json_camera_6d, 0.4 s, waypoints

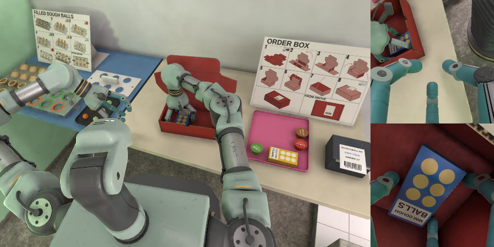R -25 -28 1046, 8 65 76, -96 -14 22, 96, tips 0 -59 147, 47 28 147, -46 27 147. L -231 -36 875, 72 50 48, -16 79 -59, 34, tips 0 25 147, 22 -12 146, -22 -12 146. Base. Camera 1593, -8 -65 -76
{"right": {"position": [-0.025, -0.028, 1.046], "rotation": [-0.249, 0.748, -0.615, -0.965, -0.137, 0.224], "gripper": 0.096, "thumb": [0.000, -0.059, 0.147], "index": [0.047, 0.028, 0.147], "middle": [-0.046, 0.027, 0.147]}, "left": {"position": [-0.231, -0.036, 0.875], "rotation": [0.680, -0.348, -0.646, -0.156, 0.791, -0.591], "gripper": 0.034, "thumb": [0.000, 0.025, 0.147], "index": [0.022, -0.012, 0.146], "middle": [-0.022, -0.012, 0.146]}, "base": [0.000, 0.000, 0.000]}

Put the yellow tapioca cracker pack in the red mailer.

{"right": {"position": [-0.027, -0.048, 1.023], "rotation": [-0.249, 0.748, -0.615, -0.965, -0.138, 0.224], "gripper": 0.101, "thumb": [0.000, -0.059, 0.147], "index": [0.050, 0.029, 0.147], "middle": [-0.051, 0.029, 0.147]}, "left": {"position": [-0.231, -0.036, 0.875], "rotation": [0.680, -0.348, -0.645, -0.156, 0.791, -0.591], "gripper": 0.034, "thumb": [0.000, 0.025, 0.147], "index": [0.022, -0.012, 0.147], "middle": [-0.022, -0.012, 0.147]}, "base": [0.000, 0.000, 0.000]}
